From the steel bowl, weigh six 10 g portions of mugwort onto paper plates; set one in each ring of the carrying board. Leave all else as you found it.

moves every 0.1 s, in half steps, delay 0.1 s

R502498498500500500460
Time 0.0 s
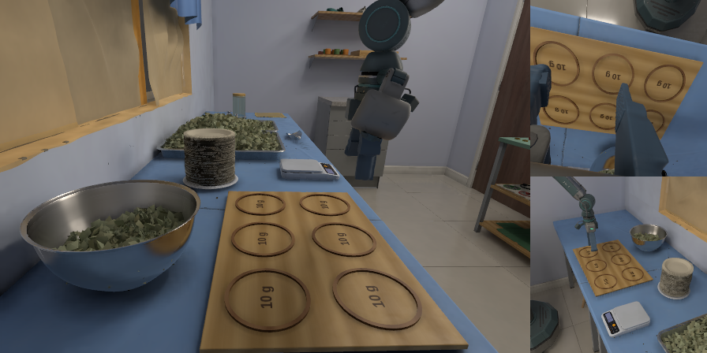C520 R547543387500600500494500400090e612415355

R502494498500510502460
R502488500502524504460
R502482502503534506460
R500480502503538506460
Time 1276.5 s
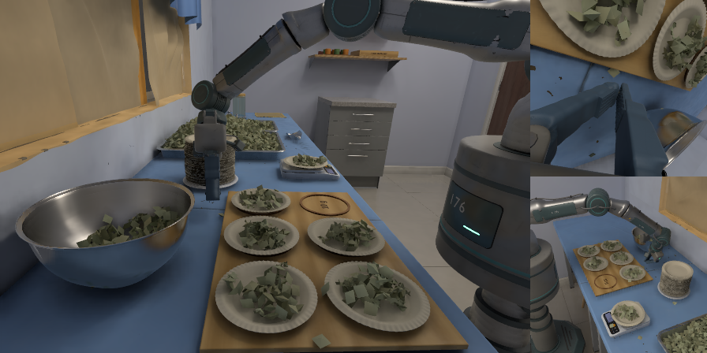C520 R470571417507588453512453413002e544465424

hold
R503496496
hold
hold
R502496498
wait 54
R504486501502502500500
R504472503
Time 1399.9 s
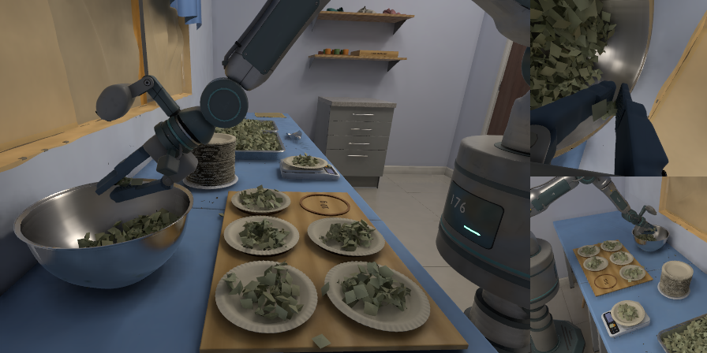C520 R431546370420559490441420493007e549439384

R491492567
R480474576
R483458490
R493464441
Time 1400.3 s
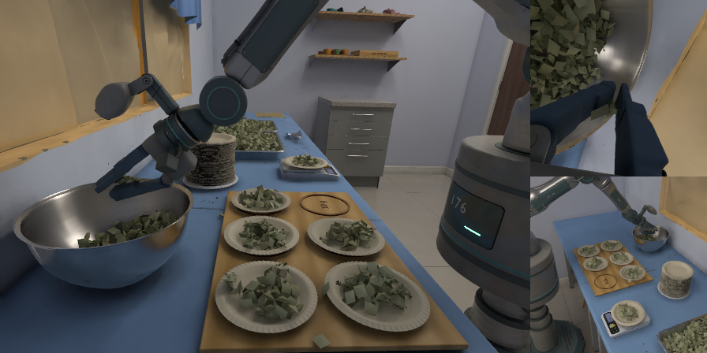C520 R430545371420560490441420493007e549439385

hold
R502498500
hold
R502496500
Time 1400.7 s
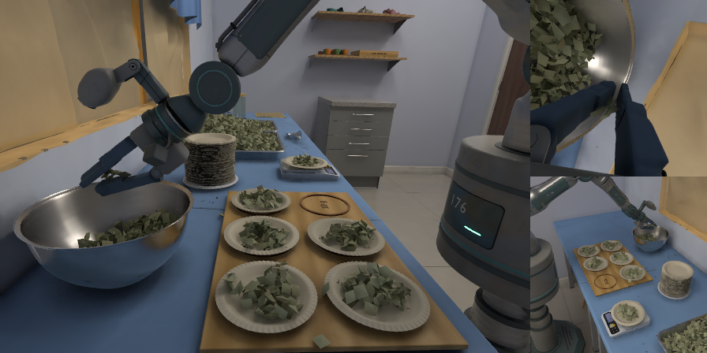C520 R429541364420559490441420492007e550438381

hold
hold
hold
hold
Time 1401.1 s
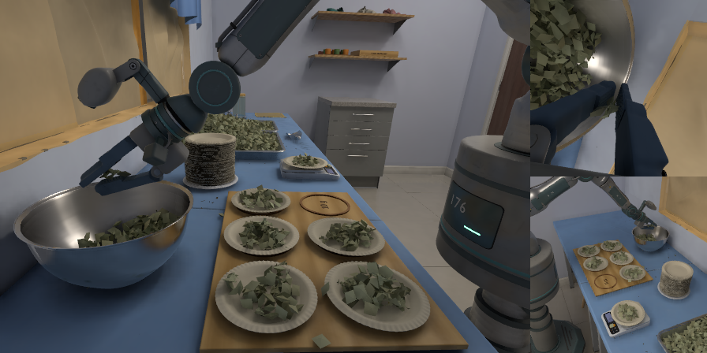C520 R429541364420559490441420492007e550437381

hold
hold
hold
hold
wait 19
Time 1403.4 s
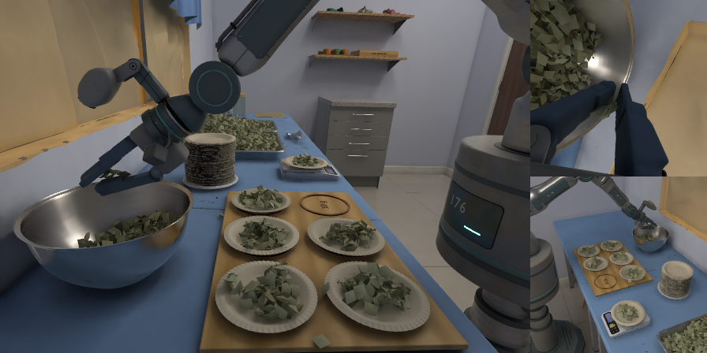C520 R429541364420559490441420492007e550437381

hold
hold
hold
hold
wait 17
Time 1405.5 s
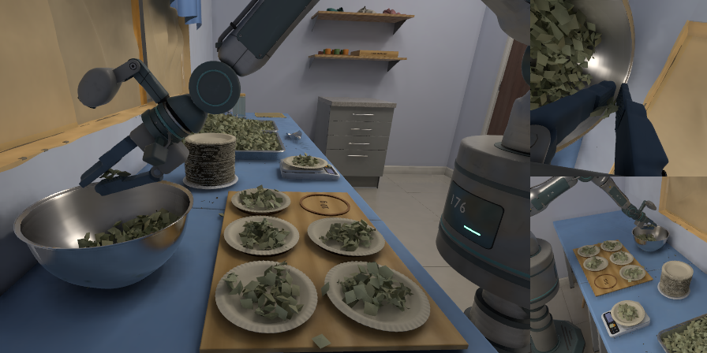C520 R429541364420559490441420492007e550437381

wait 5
R502496500500500500503
R502496500500500500503
R502496500500500502503
R502498502500500502497
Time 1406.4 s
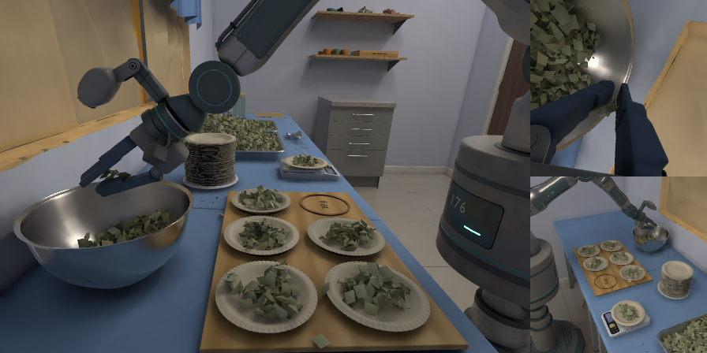C520 R429541364420560490441420492010e550437381

R504498502500500498500
R505500505502500484500
R510500499503498472500
R511498495501498472500
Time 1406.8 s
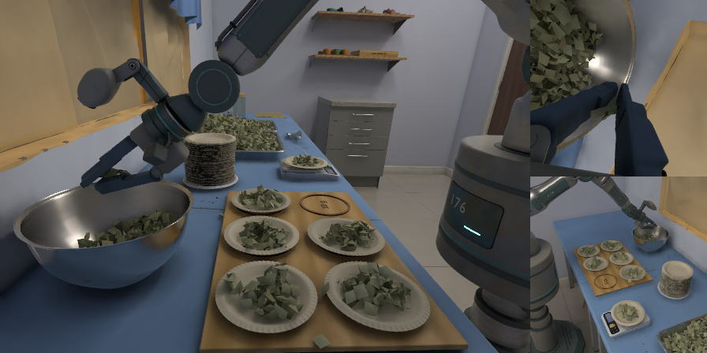C520 R430541364422562490438422492004e550437381

R510500499503500476500
R509500505505502478500
R509500505505502476500
R512500502504500470500
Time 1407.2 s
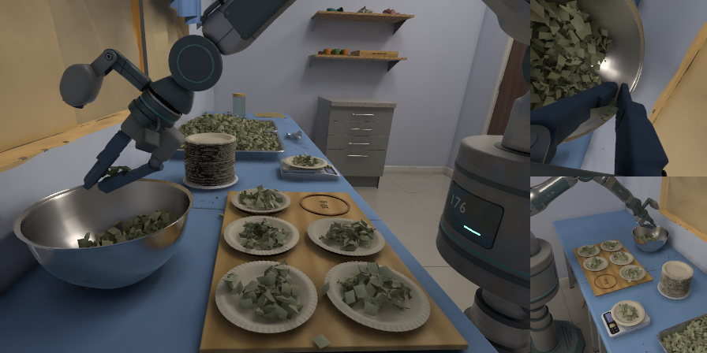C520 R431542364435575492426434490004e550437381

R512500499503500474500
R508498501502500484500
hold
hold
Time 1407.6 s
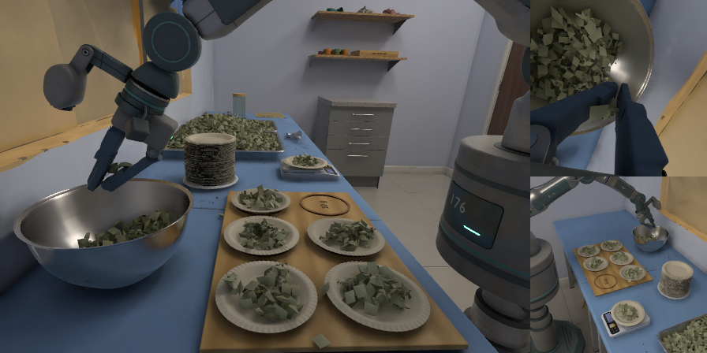C520 R433543364448585494416447489004e549440381

hold
hold
hold
hold
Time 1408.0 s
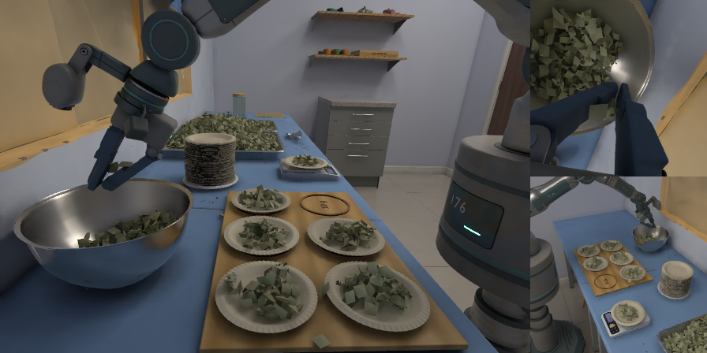C520 R433542364448585494416448489004e549440381

hold
hold
hold
hold
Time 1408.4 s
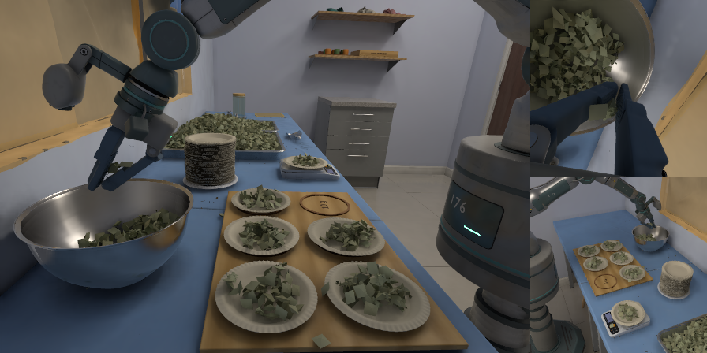C520 R433542364448585494416448489004e549440381

hold
hold
hold
hold
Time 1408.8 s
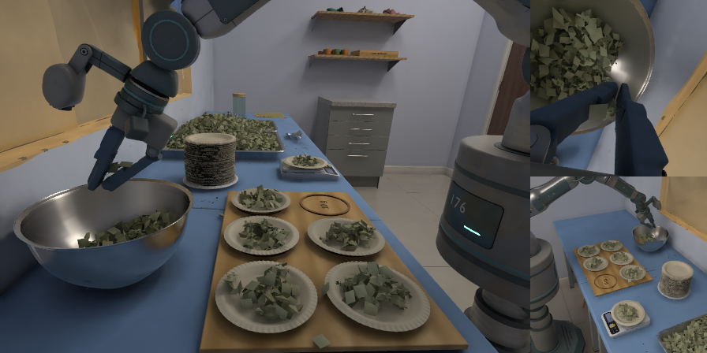C520 R433542364448585494416448489004e549440381

hold
hold
hold
hold
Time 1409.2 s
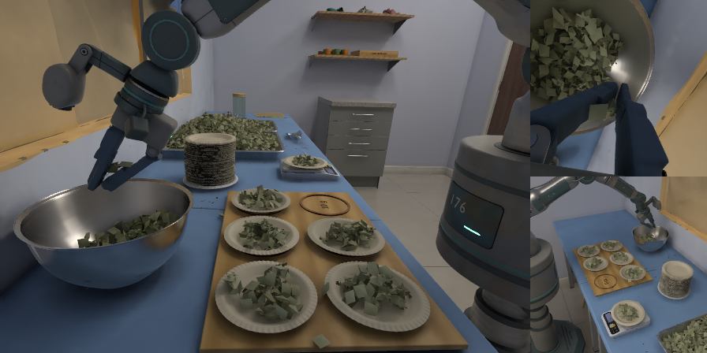C520 R433542364448585494416448489004e549440381

hold
hold
hold
hold
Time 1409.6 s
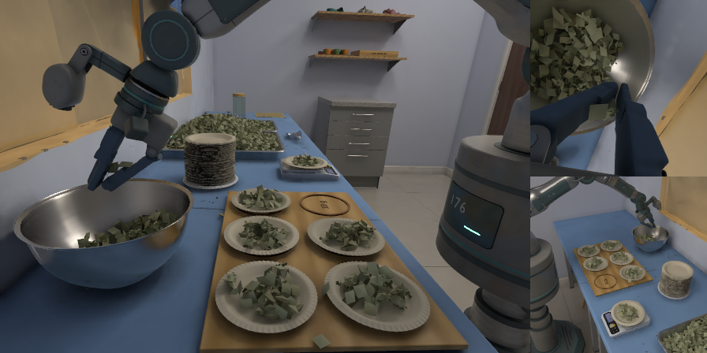C520 R433542364448585494416448489004e549440381

hold
hold
hold
hold
hold
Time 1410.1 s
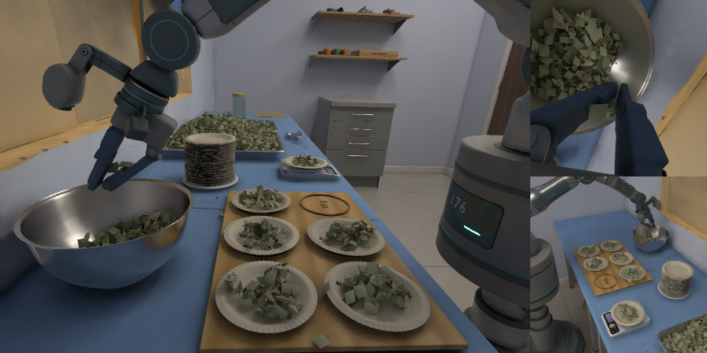C520 R433542364448585494416448489004e549440381

hold
hold
R504494513
R507490525500502500500
R508484545500506500500
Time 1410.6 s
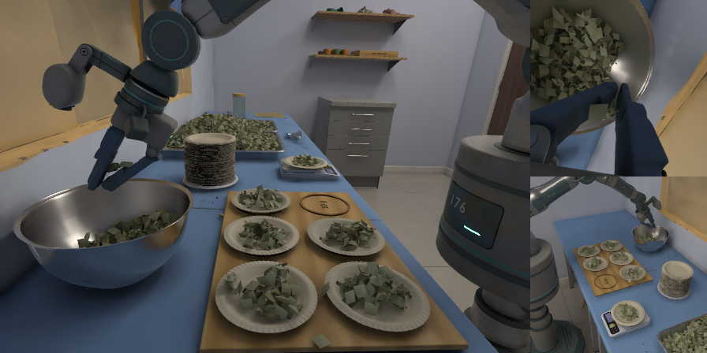C520 R433542365448585494416448489004e549440381

R511480560500510500500
R514478578500512500500
R518476588500512500500
R522472596500512500500
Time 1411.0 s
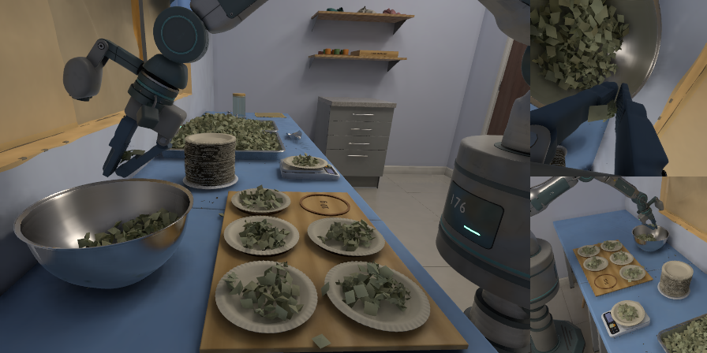C520 R434539376448585497415448493004e550436386

R526472593500512500500
R528472593500514500500
R529474592500514500500
R530476591500514500500
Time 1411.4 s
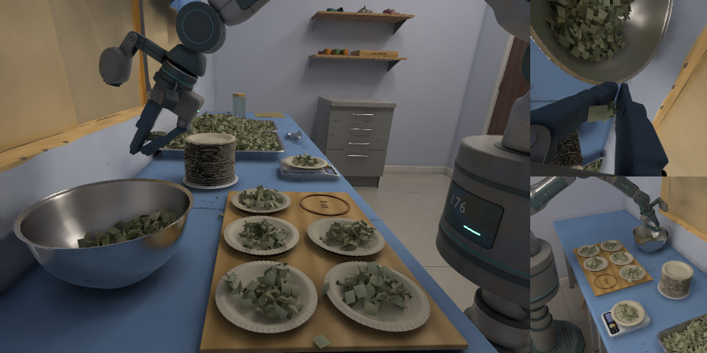C520 R439535395447585501415447501004e554429394

R532478591500514500500
R536482590502514500500
R540486591502514500500
R542490590500514500500
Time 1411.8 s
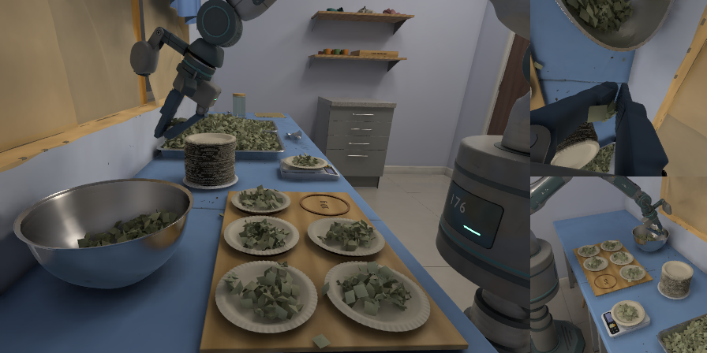C520 R444531413447585506416447509004e558424402

R542492589500514500500
R547496588502516500500
R548498585502516498500
R551496583500514500500
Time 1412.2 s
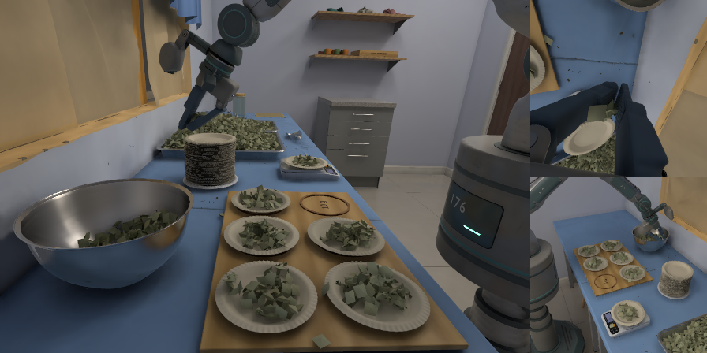C520 R453530431448585511417447517004e563420409

R553496584500514500500
R557496582502516499500
R559496581502516499500
R561498577502516499500
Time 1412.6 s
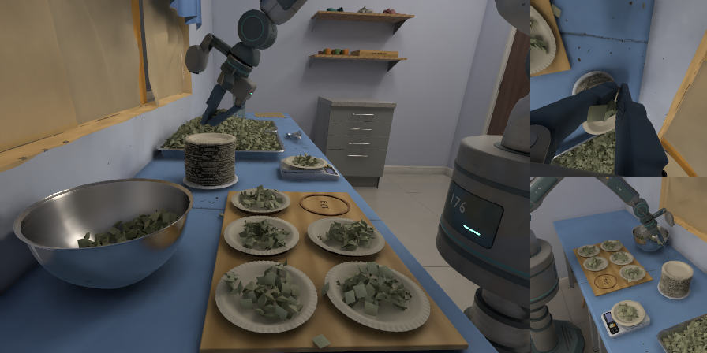C520 R463529448449585516419447526004e568416416

R562496578500516500500
R564496576499516498500
R566496574499514498500
R570496572502514499500
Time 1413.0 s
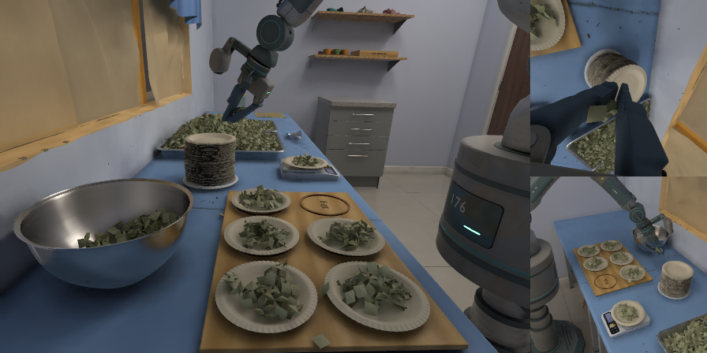C520 R475530464452585521422447534004e573413422

R572498568502516499500
R574502566502516499500
R572508566500516500500
R576518563500516500500
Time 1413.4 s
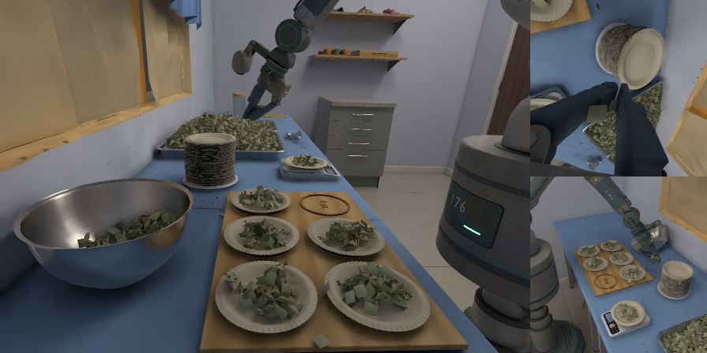C520 R488530478454585526426447542004e579410428

R576528559500516500500
R574538554502514499500
R569544550502514499500
R554538537502512499500
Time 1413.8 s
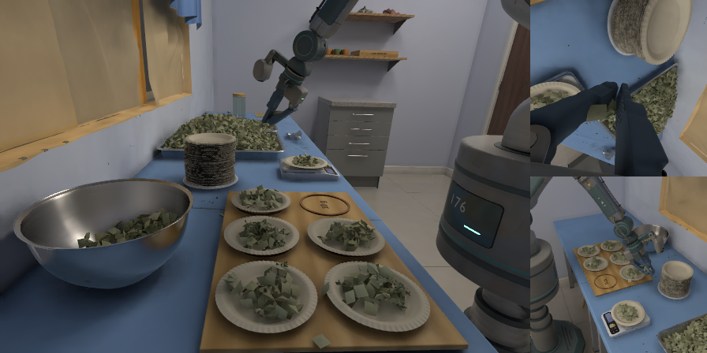C520 R502535490457585531431447549004e583410434

R541524527
R526514517502506499500
R516506510
hold
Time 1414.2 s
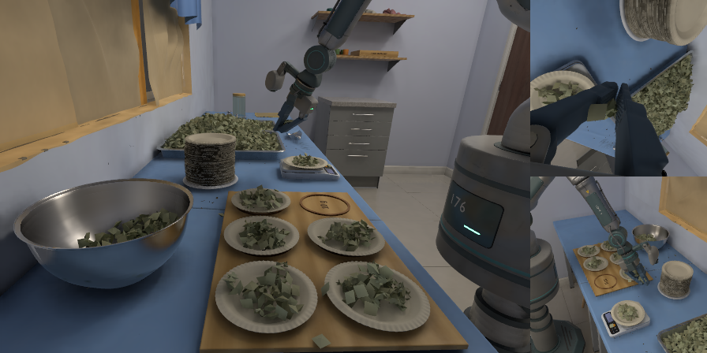C520 R511542496459585533434447553004e584412439

hold
hold
hold
hold
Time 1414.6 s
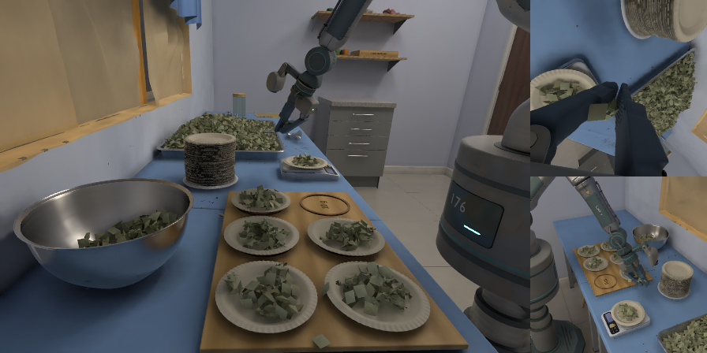C520 R511542497459585533434447554004e584413439

R502496496
R501496494
hold
hold
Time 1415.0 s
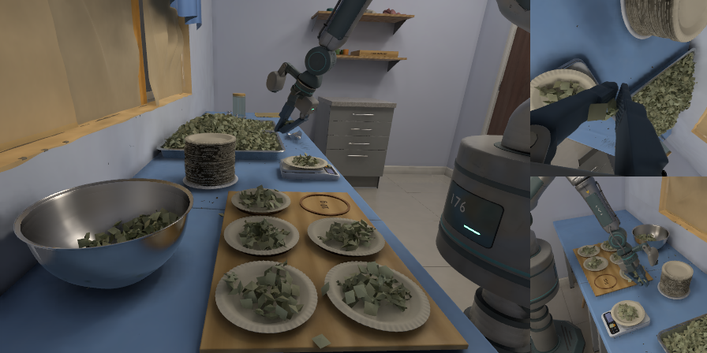C520 R511542497459585533434448554004e584413439

hold
R503498497500500500500
hold
hold
hold
